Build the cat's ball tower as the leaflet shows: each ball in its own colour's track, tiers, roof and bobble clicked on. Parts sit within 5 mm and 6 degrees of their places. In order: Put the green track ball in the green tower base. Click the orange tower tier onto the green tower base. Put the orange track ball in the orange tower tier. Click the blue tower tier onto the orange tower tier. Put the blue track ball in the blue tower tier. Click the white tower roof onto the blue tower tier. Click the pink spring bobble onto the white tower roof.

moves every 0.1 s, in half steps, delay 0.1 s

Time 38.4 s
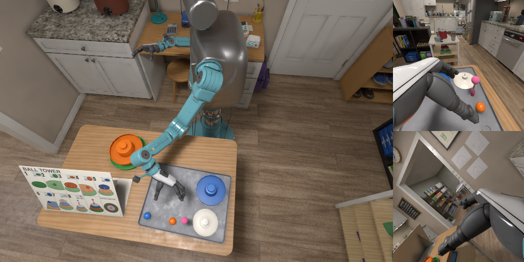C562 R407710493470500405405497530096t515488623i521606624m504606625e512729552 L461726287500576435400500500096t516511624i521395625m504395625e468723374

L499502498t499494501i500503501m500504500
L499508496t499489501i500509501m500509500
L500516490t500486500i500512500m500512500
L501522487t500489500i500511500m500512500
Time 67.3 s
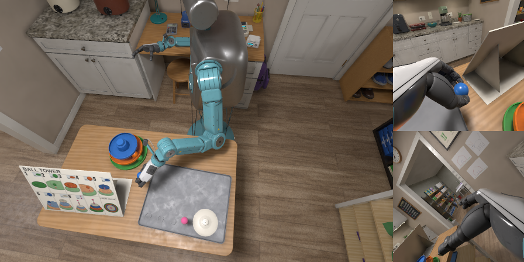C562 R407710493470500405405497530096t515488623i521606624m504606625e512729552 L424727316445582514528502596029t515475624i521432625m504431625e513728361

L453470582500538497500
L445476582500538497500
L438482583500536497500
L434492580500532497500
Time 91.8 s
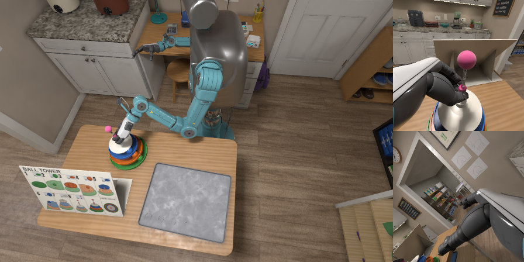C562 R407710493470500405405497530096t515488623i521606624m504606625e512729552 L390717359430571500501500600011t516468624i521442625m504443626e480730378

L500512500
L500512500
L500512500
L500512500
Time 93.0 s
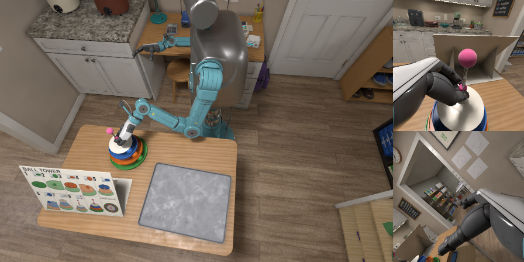C562 R408710493470500405405497530096t515488623i521606624m504606625e512729552 L390722359429570500501501600010t518468624i521442625m504443625e484732379

L497536500
L499502498502500499500
L497502500502500496500
hold
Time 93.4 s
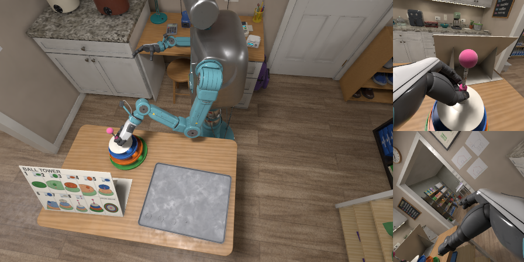C562 R407710493470500405405497530096t515488623i521606624m504606625e512729552 L390721359429570500501501600011t517468624i521442625m504443625e484732380

hold
hold
hold
L500504500502500496500t501484495i499510497m500505498
L502504499t500495499i500503499m500502499
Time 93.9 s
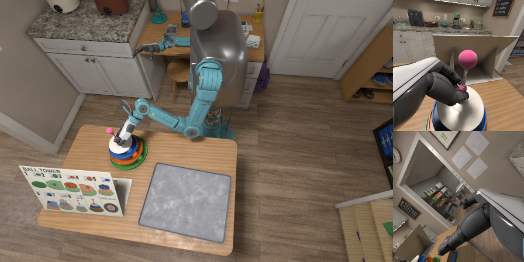C562 R407710493470500405405497530096t515488623i521606624m504606625e512729552 L390721359429571500501501600011t517468624i521442625m504443625e484732380

L502502499t500501500i500499500m500499500
L504500499t500501500
L517486500t500501500i500498500m500498500
L532470500t500502500i500498500m500497500
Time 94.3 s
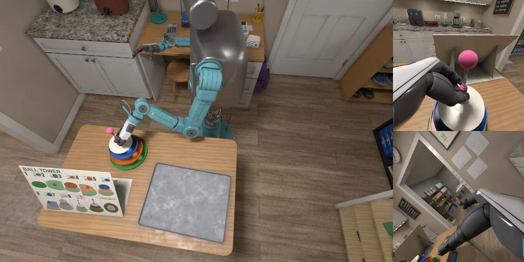C562 R407710493470500405405497530096t515488623i521606624m504606625e512729552 L391721359430572501501500600015t517470625i521440626m504442625e483732380

L550448502t499505500i500494500m500493500
L563432502t499510500i500489500m500487500e497494485
L564424501t499514500i500485500m500484500e484490484
L562424501t499512500i500486500m500485500e469490505
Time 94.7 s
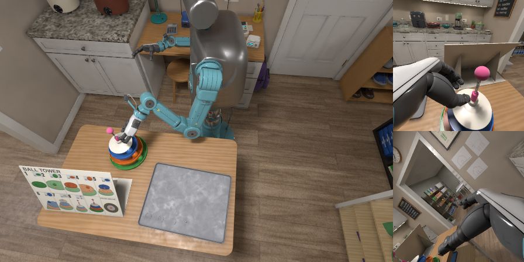C562 R407710493470500405405497530096t515488623i521606624m504606625e512729552 L402709359430571500501500600031t516477625i521431626m504432625e484731378

L548438503e468490513
L533458501e473490504
L517480500
L506494498
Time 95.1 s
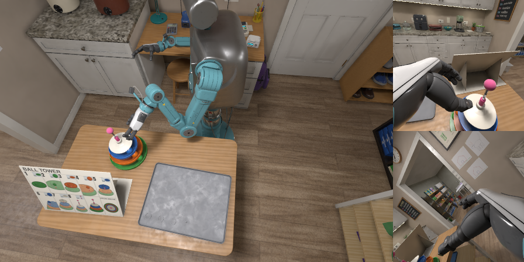C562 R407710493470500405405497530096t515488623i521606624m504606625e512728552 L412698359430571500501500600052t516487625i521420626m504420625e478729379

hold
hold
hold
hold
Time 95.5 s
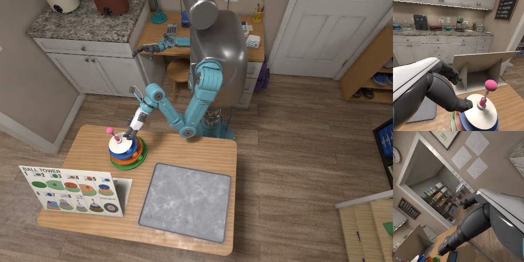C562 R407710493470500405405497530096t515488623i521606624m504606625e512729552 L412698359430572500501500600053t516487625i521420626m504420625e478729379

hold
hold
hold
hold
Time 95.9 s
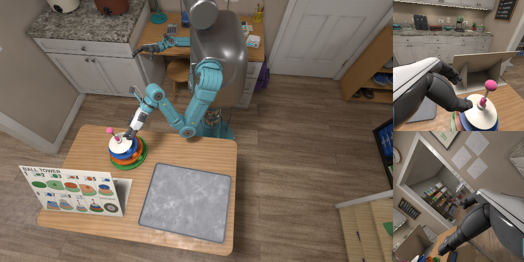C562 R407710493470500405405497530096t515488623i521606624m504606625e512729552 L412698359430572500501500600053t516487625i521420626m504420625e478729379

done
